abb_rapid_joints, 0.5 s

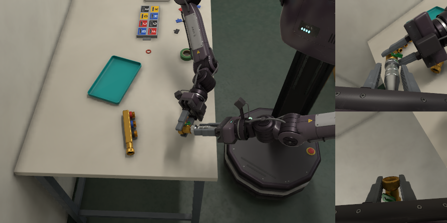R joints 34 66 -82 111 42 -20 -11, 571 -223 959, 97 22 -13, -20 35 -91, 31. L joints 94 17 -126 92 13 -4 -120, 546 -165 987, 34 -86 -39, -84 -9 -53, 39. Torso joints 754. Camera 1038 111 1902, -44 -37 -82, -60 80 -4
T_ROB_R: MoveAbsJ [33.8,65.8,-82.0,111.3,42.3,-20.1,-11.1], vmax, fine, tool0;
T_ROB_R: g_MoveTo 31.5;
T_ROB_L: MoveAbsJ [94.0,16.9,-126.5,91.6,12.5,-4.2,-120.3], vmax, fine, tool0;
T_ROB_L: g_MoveTo 38.7;
Set_torso [753.8];

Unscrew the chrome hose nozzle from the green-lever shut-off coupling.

T_ROB_R: MoveAbsJ [33.8,65.8,-81.9,111.2,42.2,-19.9,-10.5], vmax, fine, tool0;
T_ROB_R: g_MoveTo 54.5;
T_ROB_L: MoveAbsJ [93.9,16.9,-126.5,91.6,12.5,-4.2,-120.2], vmax, fine, tool0;
T_ROB_L: g_MoveTo 0.0;
